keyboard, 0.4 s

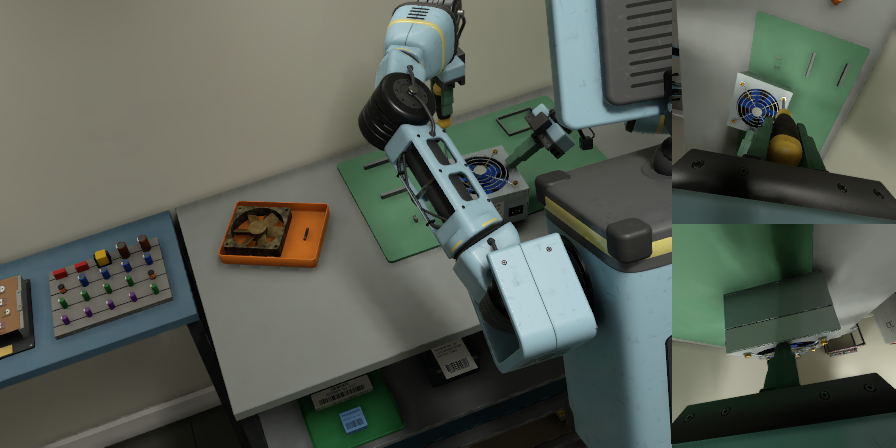R 233 1122 1232, -78 59 -20, 24 0 -97, 0. L 91 968 1252, 0 100 0, -37 0 93, 31. Base. Camera 1235, -9 71 69, 99 13 0

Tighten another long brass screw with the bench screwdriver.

L> f1 w3 e42 x31
